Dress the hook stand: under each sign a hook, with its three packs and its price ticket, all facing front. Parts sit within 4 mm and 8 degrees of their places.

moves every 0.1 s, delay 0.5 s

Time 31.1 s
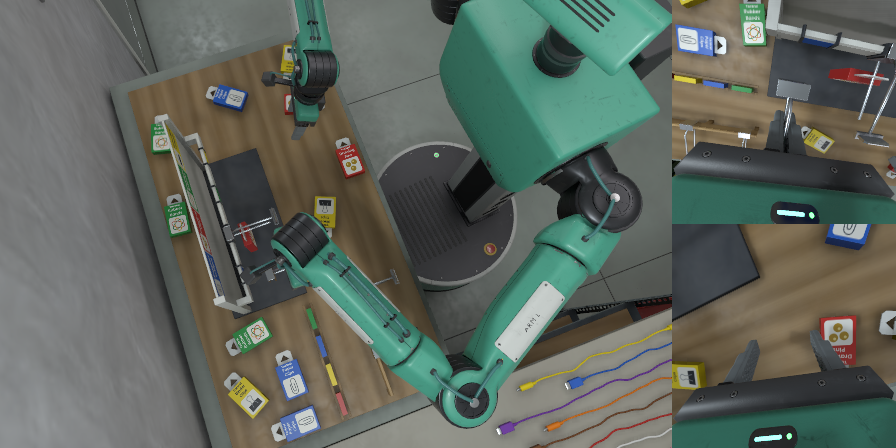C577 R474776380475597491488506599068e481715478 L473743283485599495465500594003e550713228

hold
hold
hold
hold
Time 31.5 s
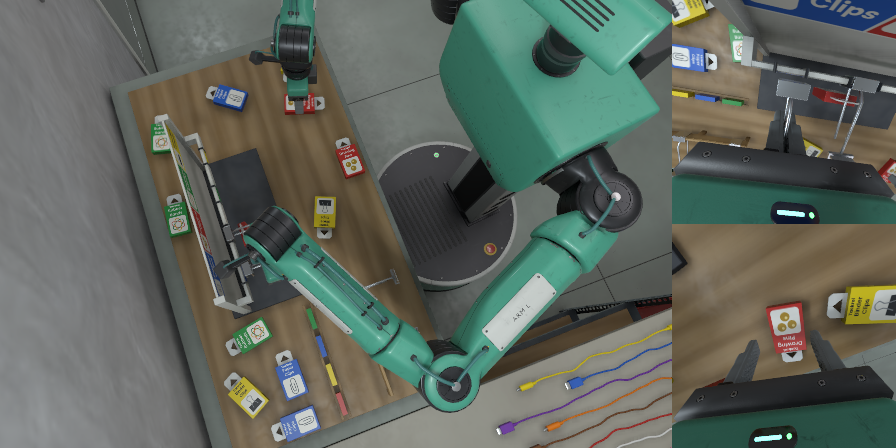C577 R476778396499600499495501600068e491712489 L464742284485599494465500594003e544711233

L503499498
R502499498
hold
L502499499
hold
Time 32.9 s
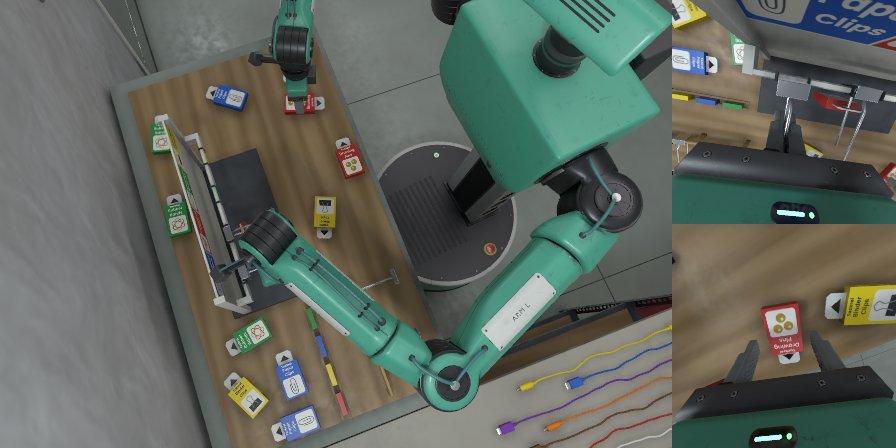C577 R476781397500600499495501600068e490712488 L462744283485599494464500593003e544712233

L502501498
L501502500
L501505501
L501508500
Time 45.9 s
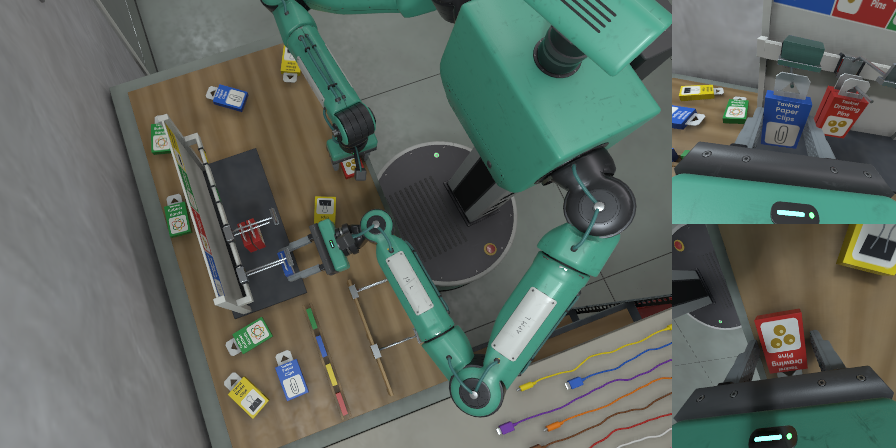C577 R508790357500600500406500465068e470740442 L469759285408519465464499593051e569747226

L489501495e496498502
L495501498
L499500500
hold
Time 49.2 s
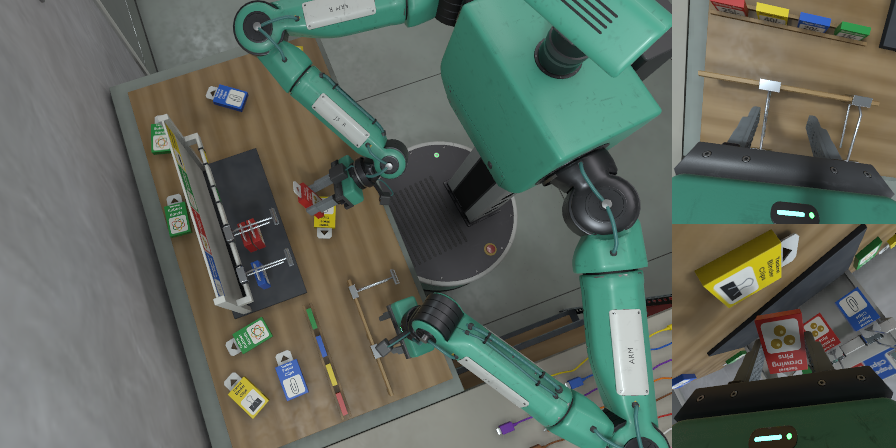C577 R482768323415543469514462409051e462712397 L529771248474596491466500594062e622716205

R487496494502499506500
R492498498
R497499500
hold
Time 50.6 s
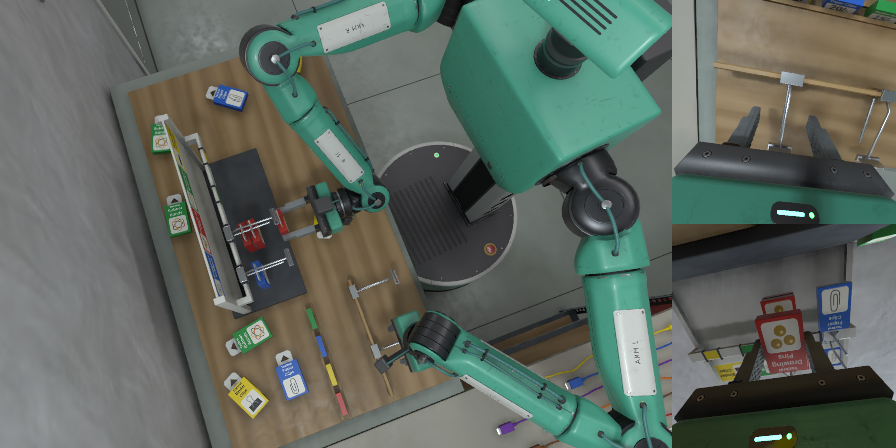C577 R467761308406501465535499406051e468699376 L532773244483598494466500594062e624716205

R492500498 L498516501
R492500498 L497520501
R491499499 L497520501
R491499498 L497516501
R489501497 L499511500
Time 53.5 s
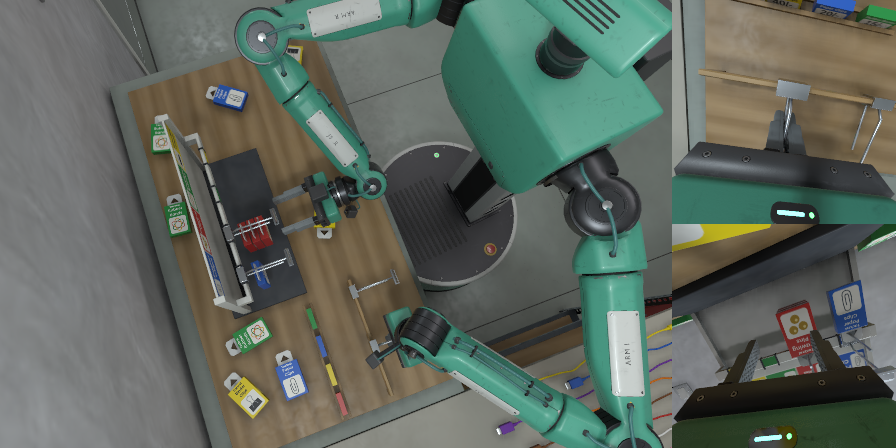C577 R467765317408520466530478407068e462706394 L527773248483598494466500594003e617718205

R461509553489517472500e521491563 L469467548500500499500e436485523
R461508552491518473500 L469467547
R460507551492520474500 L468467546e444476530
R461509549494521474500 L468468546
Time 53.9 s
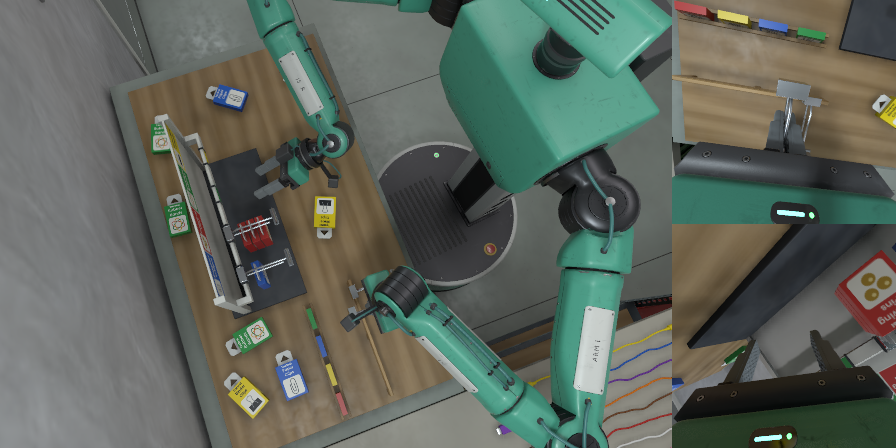C577 R451770338419550470502451413068e461704432 L515759266483598494466500594003e592717207

R459506539496522475500e505499508 L469467545e454468535
R457505527498523476500e492496486 L469470544e461461536
R454503510500523477500e481496463 L466479540e466464537
R450501496501524477500e474501444 L462489537501499500500e468480538
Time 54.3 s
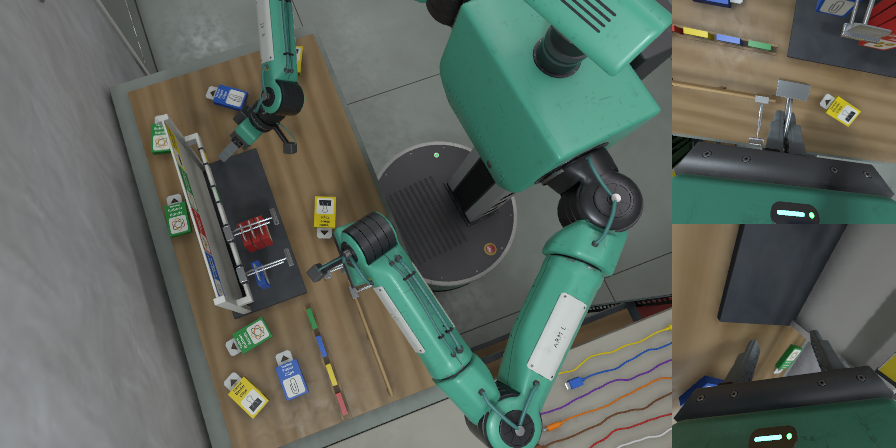C577 R433774361439576478459446427068e470700461 L501745286484599494465500594003e564711217

R454501487502522480500e474507434 L458503531e469498539
R460499484503519484500e478509432 L456514526e473506537
R471498487504514489500 L455521521
R483498492503509493500 L457524517
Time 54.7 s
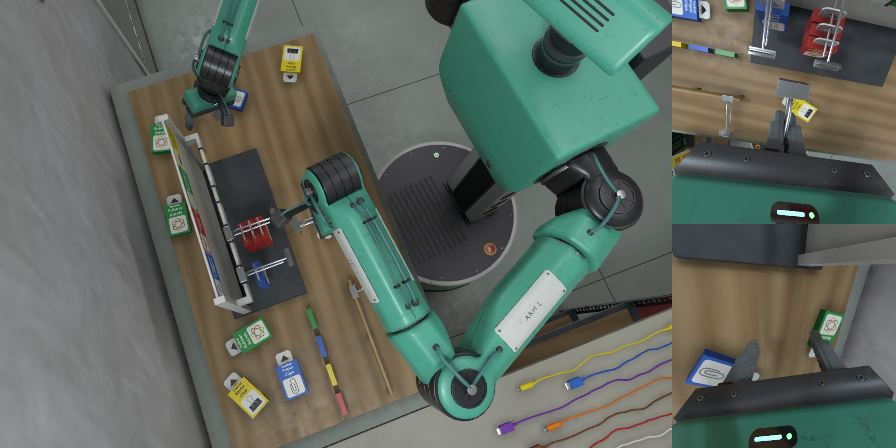C577 R414778379466593488421465451068e473699466 L487731306485599494465501594003e544697233

R494498496502505497500 L463522511
R500499499 L471516505
L482510499
L490506496
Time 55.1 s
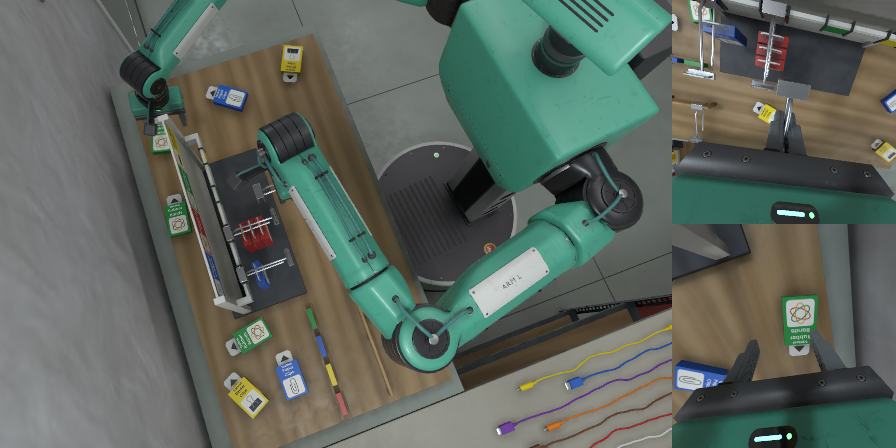C577 R393778375494600497402493480068e463701441 L468731321486599494464500593003e530692250

L496502496
hold
hold
hold
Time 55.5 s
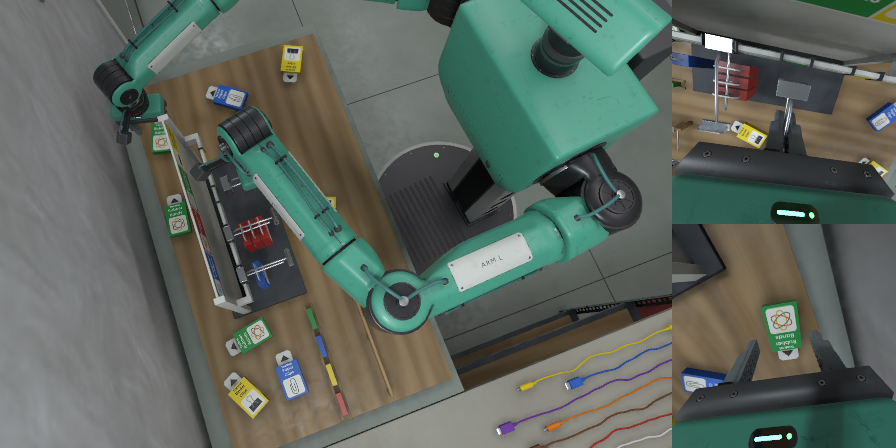C577 R388778373500600500401500488068e460703430 L451740327485599494464500593003e523696263

hold
hold
R502498499 L503499498
R503498498
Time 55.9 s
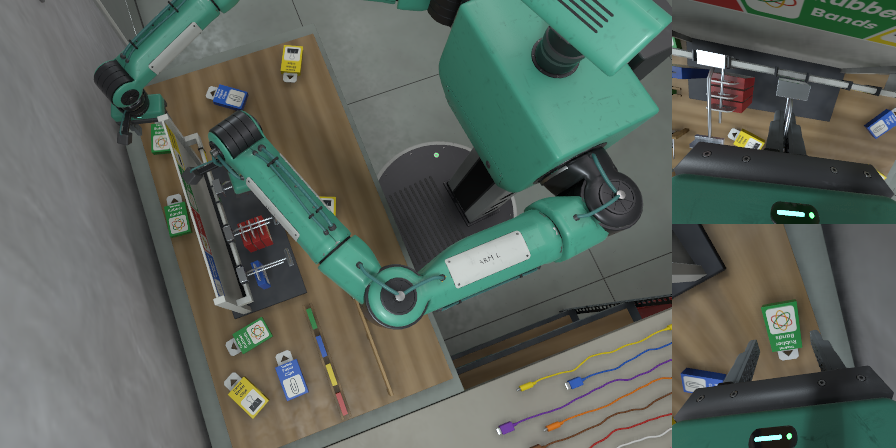C577 R388778373500600500401500488068e460703430 L448742326485599494465500593003e522698264

hold
L502499499
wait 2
R502501500 L499501498
R502506500 L495504497
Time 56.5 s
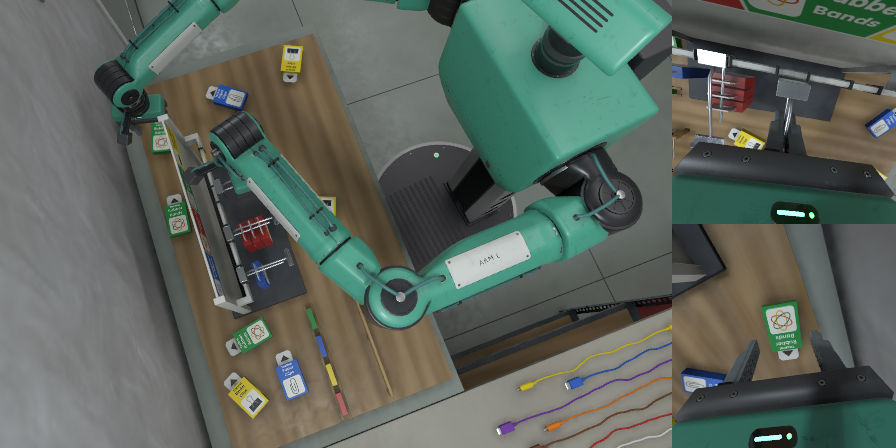C577 R388778373500600500401500488068e460703430 L448742326485599494465500594003e522698264

R501514500 L493504497
R501520500 L494502497500500500500
R501521500 L496500499
R501518499 L499499501
R502513499 L501499499
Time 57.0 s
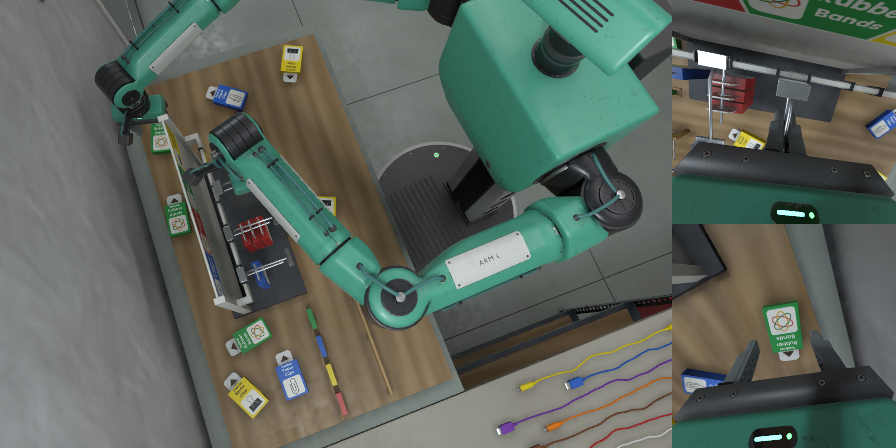C577 R389779373500600500401500488068e460703430 L447743325485599494465500594003e522698264

R502507500 L502500496
R502502500
L501501499
L500504500
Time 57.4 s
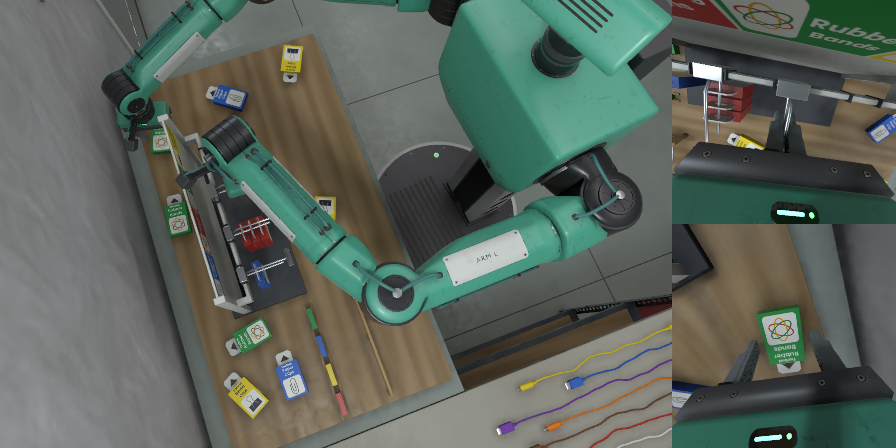C577 R388788373500600500401500488068e460707429 L445744325485599495465500594003e522699266

L501508500
L501510499
R501499499 L502509499
L502507499
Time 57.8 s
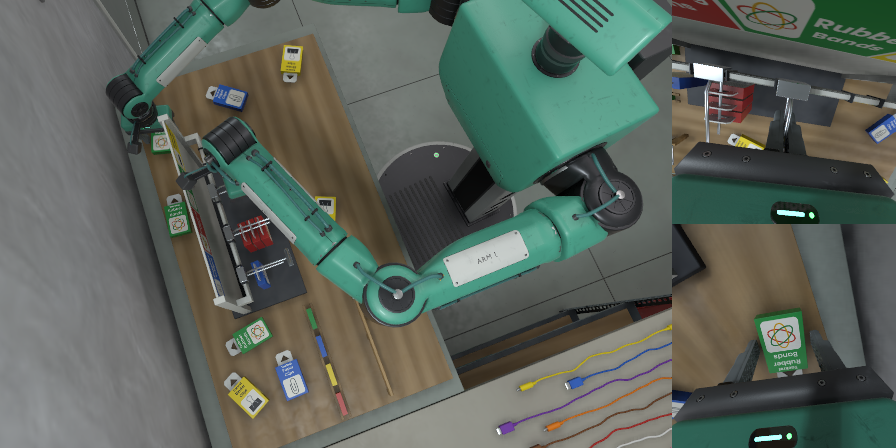C577 R388791373500600500401500488068e460710428 L445744324485599495465500594003e522699265

L502506500e500501501
R502499500500501500500
L502500500
hold
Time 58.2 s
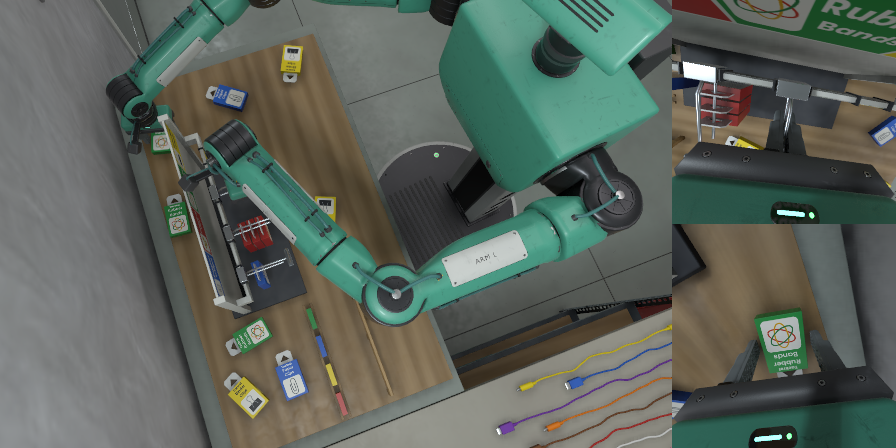C577 R388791373500600500401500488068e460710428 L445748325485599494465500594003e522701265

hold
R502499500500500500480 L502499500500500500540
L502499500500500500540
L502499500500500500540
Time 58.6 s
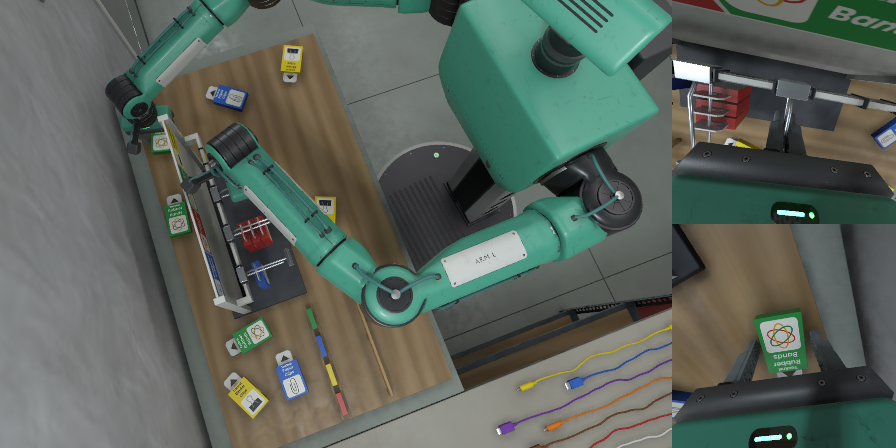C577 R388791373500600500401500489068e460710428 L445750325485599494464500593003e522702265

L502499500500500500540
L502499500500500500540
L502499500500500500540
L502499500500500500540
L501499499500500500540
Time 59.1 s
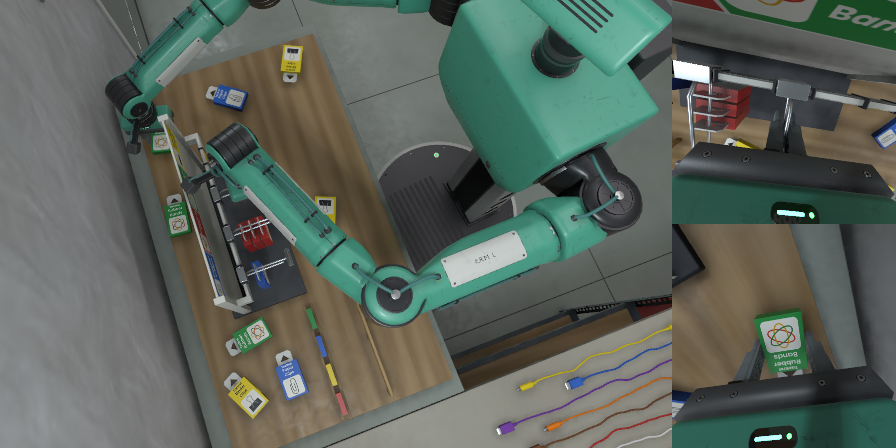C577 R388791373500600500401500489051e460710428 L445750325485599494464500593003e522702265

L501499499500500500540
L501499499500500500528
hold
L502499500
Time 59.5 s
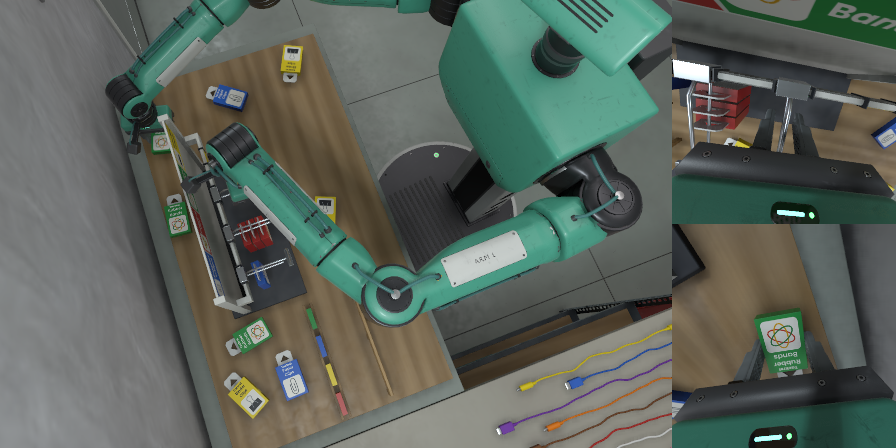C577 R388791373500600500401500489051e460710428 L445750325485599494464500593034e522702265

L502498500
R501495499 L502496500
R502491499e499494494 L502492500
R506485501500497503500e501489508 L504484499500501500500
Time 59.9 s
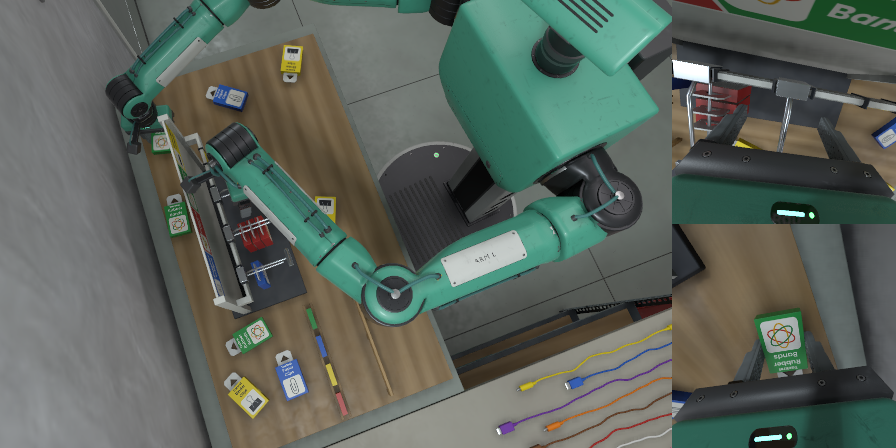C577 R388791373500600500401500489051e460710428 L445750325485599494465500594096e522702265

R512480504499493506500e503488524 L507476498500502500500
R522481508497488510500e507486542 L513470495499507500500
R531485511496482515500e514486555 L519465491499515499500
R538489507497477520500e517488554 L525463483498524497500
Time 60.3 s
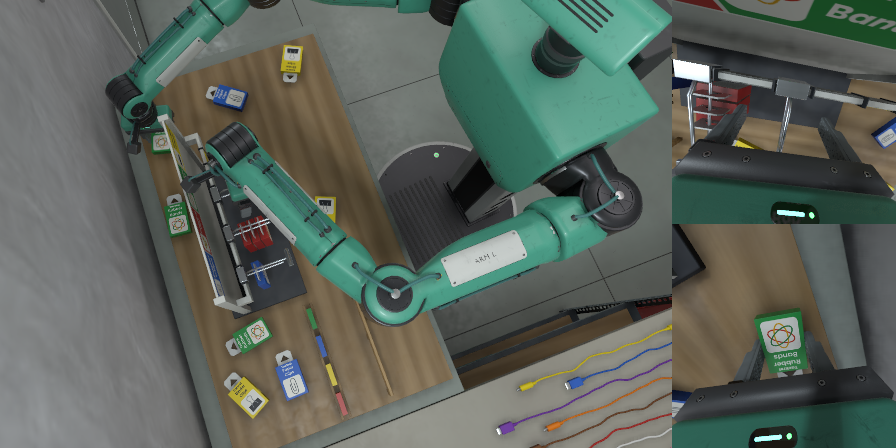C577 R388791373500600500401501489051e460710428 L445750325486599494465500593096e522701265

R544492499499474524500 L531463476497532496500
R545491486501473526500 L534465472496536496500
R545490476503473527500 L535468468496539496500
R543487470505475527500 L532479467496540496500
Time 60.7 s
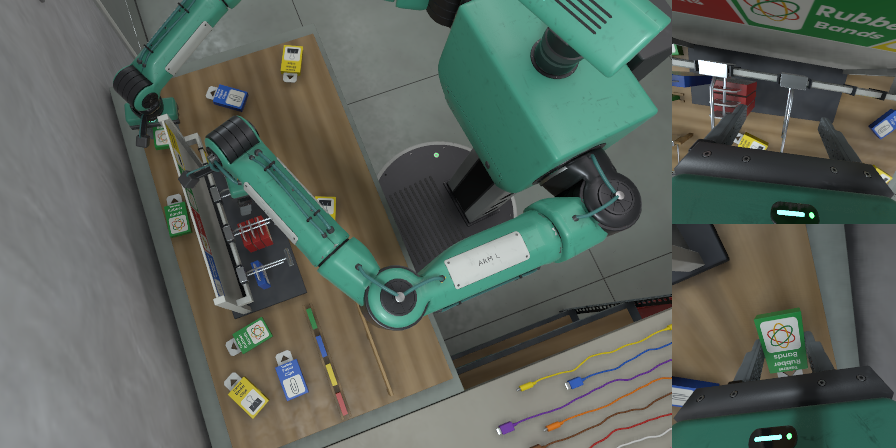C577 R393784375492600498403491479051e462703440 L448741324485599495470501595096e523697263

R542487467507476528500 L527492465497541496500
R541486466510478530500 L521509462497540496500e523509471
R541484465511480532500e486506471 L516524459497541496500e524516471
R541483466512483531500 L513533458498540496500e522523474
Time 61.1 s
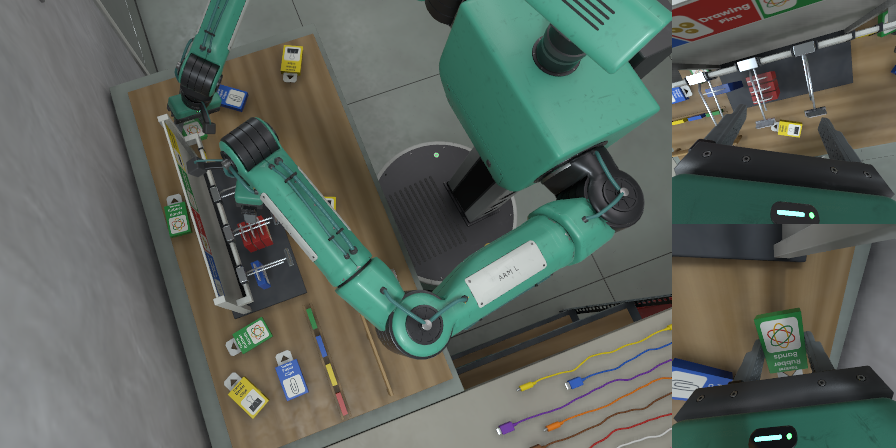C577 R410780374460591487426460446051e470699462 L460725315488599496514506599096e530689251

R542483466514485532500 L511537457498541497500e525524474
R543484466516487533500 L511539457498541497500
R544483466517489533500 L511539458498541497500
R541483468516492532500e491526437 L511538458499541498500
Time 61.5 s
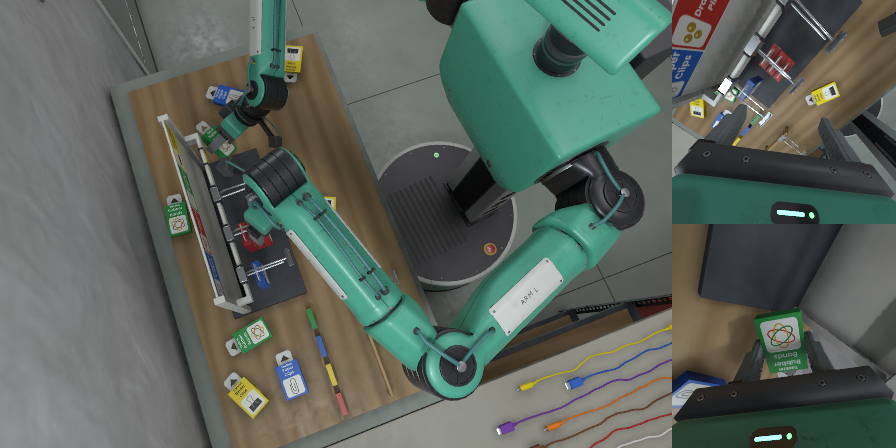C577 R429775361433570476472445421051e470701461 L471722300490599497569509572096e540690237

R535485470515495530500e498539449 L511539457499541498500
R522489477512498523500e502534466 L510538459499541498500
R510492483509499516500e503522479 L509538459499541498500
R500495489505500509500e502514493 L505536460500538498500
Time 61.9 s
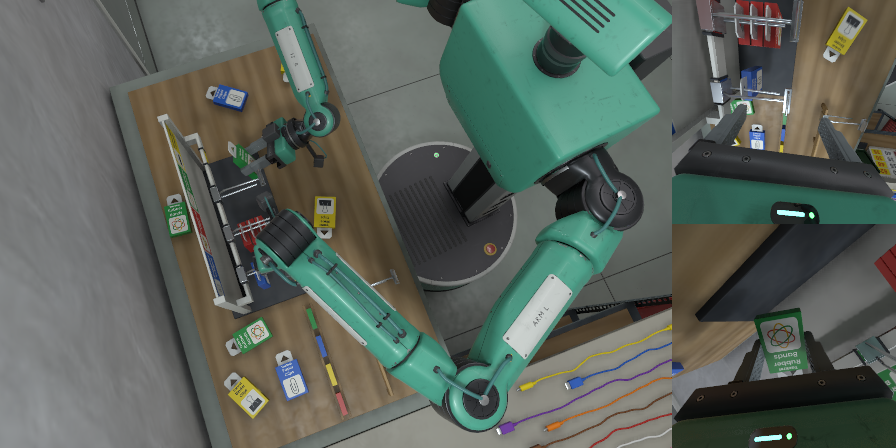C577 R447768346413538468516461409051e462704440 L476738281494600498598506519096e551699226

R495498494e502511502 L498531462500534498500
R495499498e501505504 L484524467500526499500
Re500501504 L470515472500517500500
L459508477500510500500
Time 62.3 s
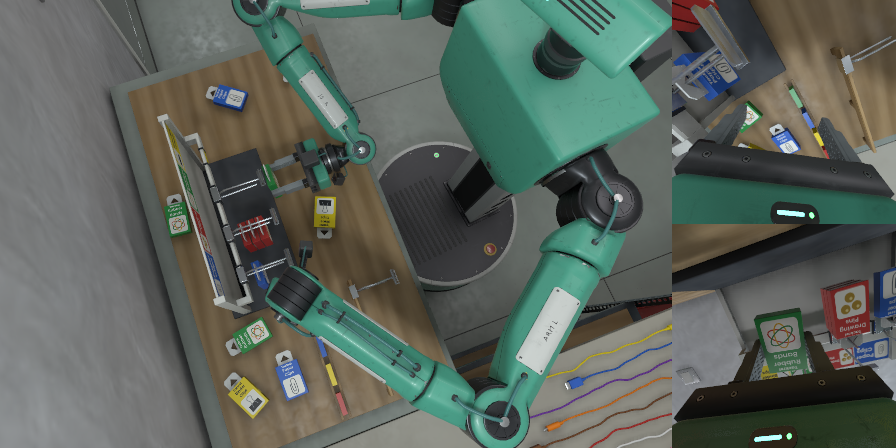C577 R462762333407507465534492406051e460716417 L480755262497600499591503459096e562708218

L453503482
L454504490
L459505499499500501500
L469506507
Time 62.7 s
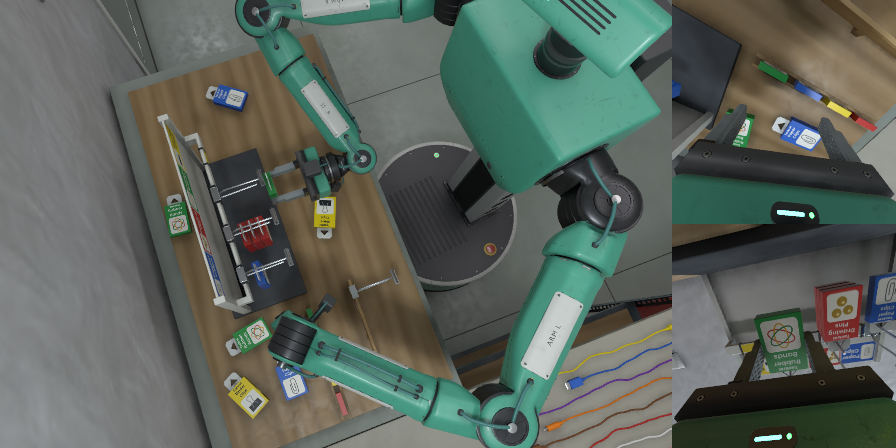C577 R461761329406501465535499406051e461721416 L478769245500600500560501420096e566713216

L478506513
L486504514
L492502512
L497500508e494498507
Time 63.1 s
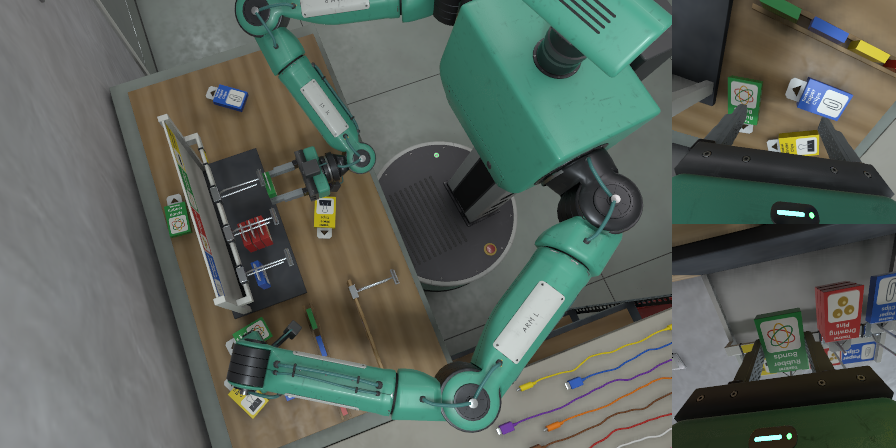C577 R460761329406502465535499406051e461721416 L459773237501600501553501415096e552714226

hold
hold
hold
hold
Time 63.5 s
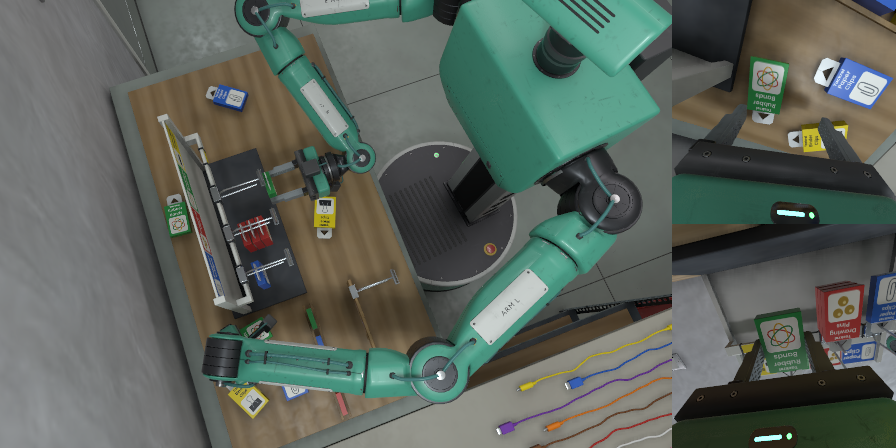C577 R460761330406502465535499406051e461721416 L448776240500600500553500415096e542716236

hold
hold
R500500501 L501499502
hold
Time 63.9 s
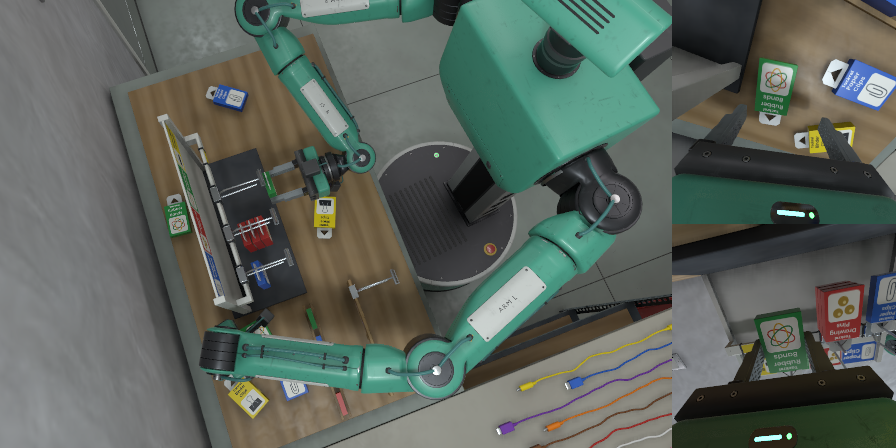C577 R460761330406502465535499406051e461721416 L447776242500600500553500415096e541715237

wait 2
R497499499 L501503501
R492499497500499501500e501504507 L502508501500501500500
R491499497e502507509 L503515501
R492499498e502507507 L503520501499501501500
R492499497e501503504 L502520501
R491499496 L502517501500501500500
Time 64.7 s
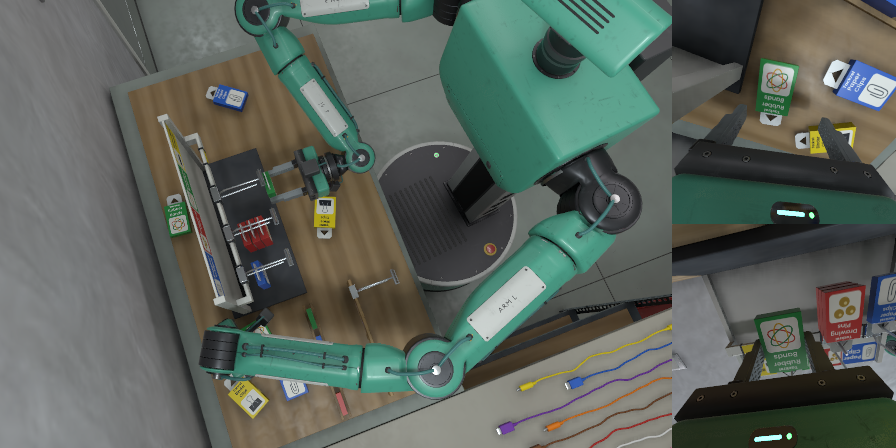C577 R460761330406502465535499406051e461721417 L447776243500600500553500415096e540715237

R488500496 L501510501
R485501495 L501507501
R482501494
R483500493
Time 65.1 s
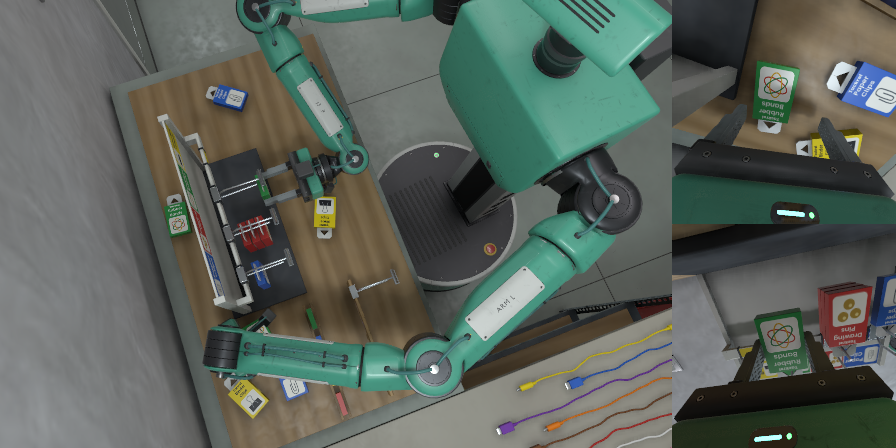C577 R456761328406501465535499406051e461723420 L447783243499600500552500414096e541718237

R483500493
R484501494
R489501496
R494501498
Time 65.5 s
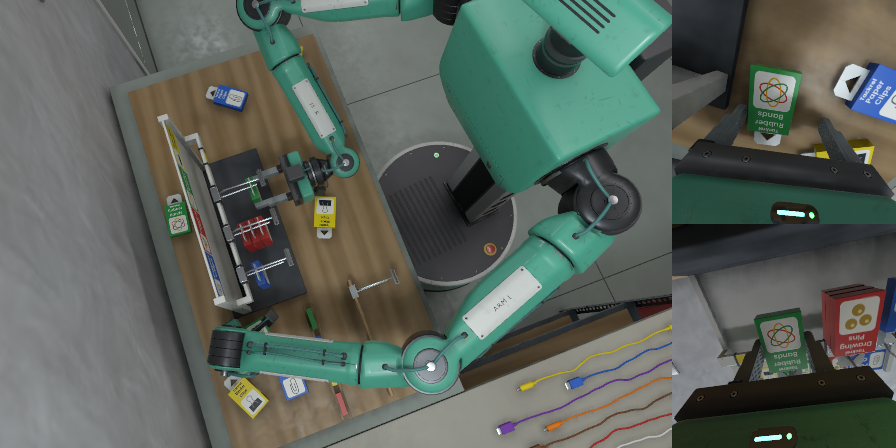C577 R450761326406501465535500406051e461723421 L447788243500600500551500414096e540721239

R498500499
hold
hold
hold
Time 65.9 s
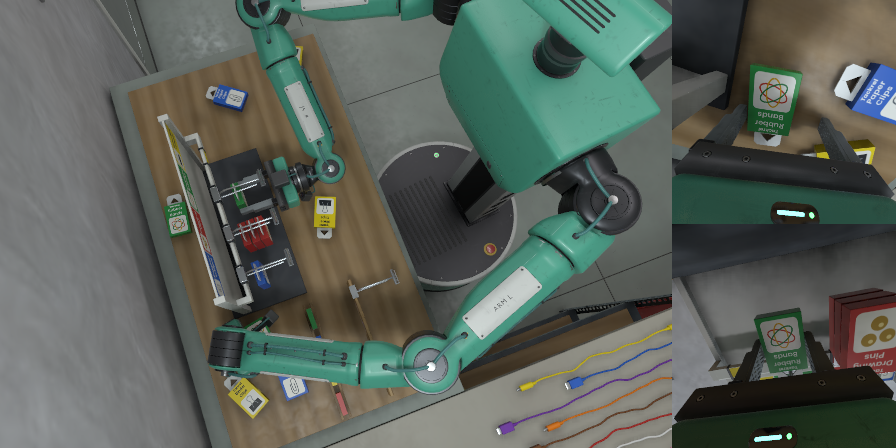C577 R442762323406501465535499406051e461722421 L447788243499600500551500414096e540721238

R501499501500500500517 L501499501500500500460
L501499501500500500460
L501499501500500500460
R501499500 L502499500500500500479
hold
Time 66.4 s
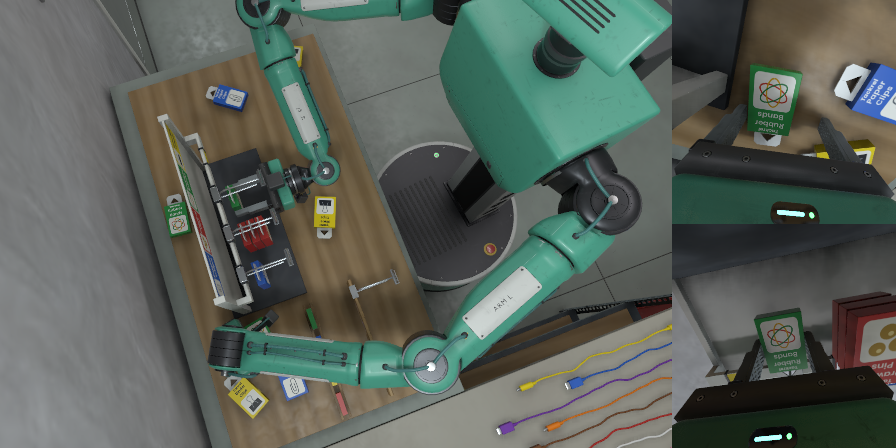C577 R441763322407501465535500407051e461722421 L447788243499600500551500414096e540721238

hold
R504499501 L501497500
R509499503e500500497 L501493500500500500496
R516499507e500500498 L504485499499500501500
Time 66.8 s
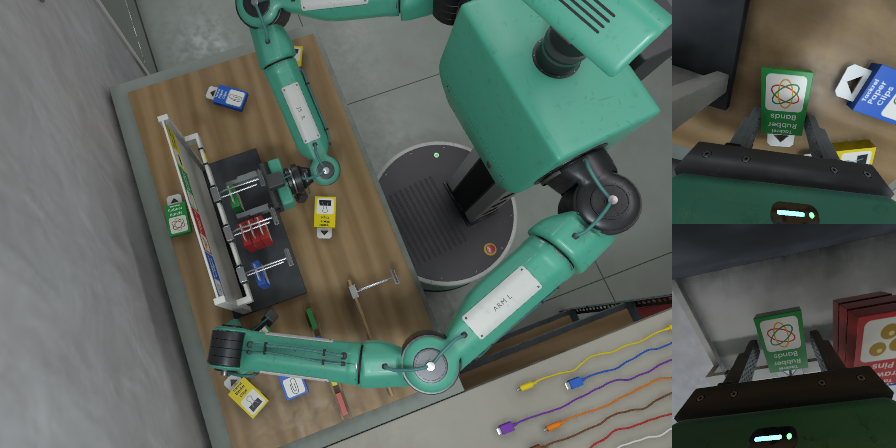C577 R441763323407501465535499406068e461722421 L447788243499600500551500414053e540721239

R524499511500500499500 L509477497498500503500
R526501518500501495500 L517472495498501507500
R522503525500501490500 L527469495497501511500
R510506533499501483500 L538470499495501514500
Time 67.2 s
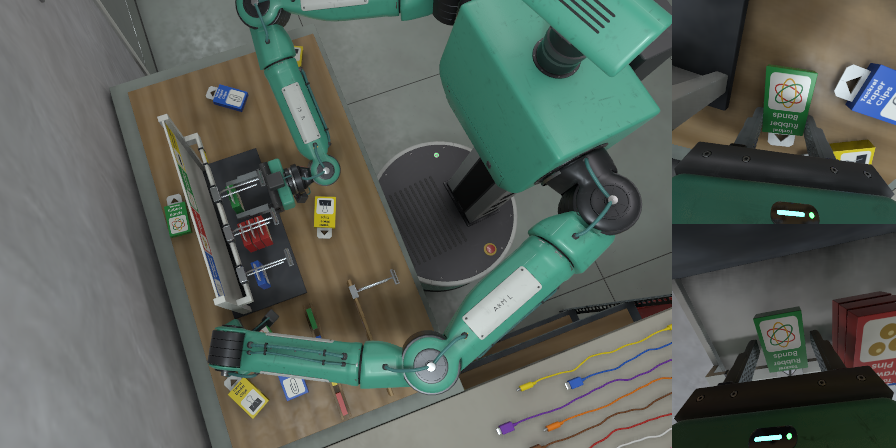C577 R441763323407501465535499406068e461722421 L447788243499600500551500414051e541721238

R496510542499502475500e506485555 L546474506493502516500e558490460
R485512548500503470500e511477564 L550480515493503517500e556493468
R481512551500505467500e517474568 L552484524493503518500e554496474
R480512552500506466500e522474564 L551486529493502519500e550501481
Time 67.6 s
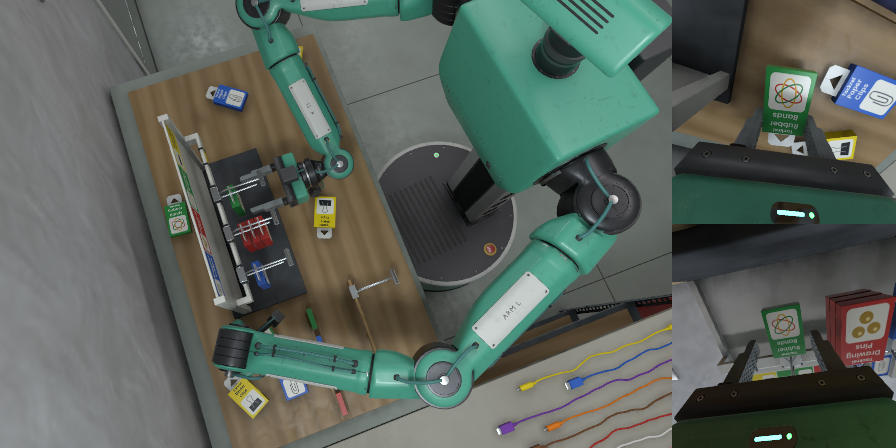C577 R450763327406504465535498406068e462723422 L451780242494600498550501414051e547717231

R481512552501508466500e524475556 L547486531492502518500
R483512552503509466500e523478544 L537488535492502518500
R483511552504510467500e520481534 L522490541492502518500
R483510553504511467500 L505492549491502518500
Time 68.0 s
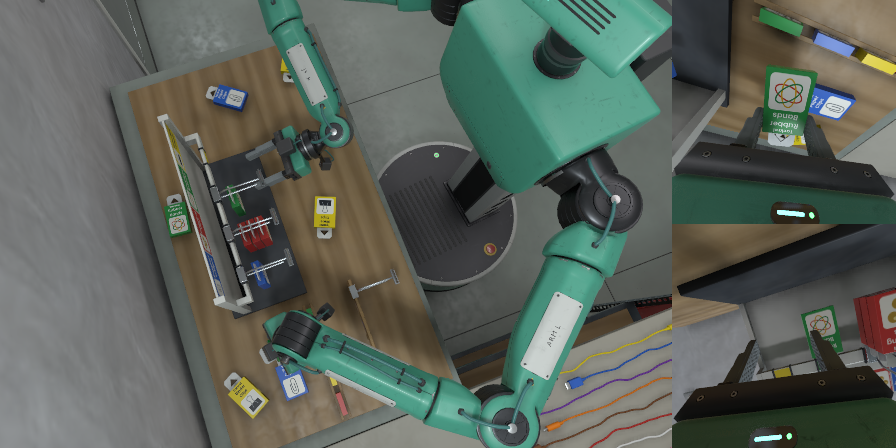C577 R449767344412536468530487405068e464718444 L469769244470595489547504412051e571713214

R484509552505512468500 L490493554491502518500
R485508550507512469500 L481493559491501519500
R488506544507511472500 L477493561491501519500
R492504533506508479500 L476493560491501518500
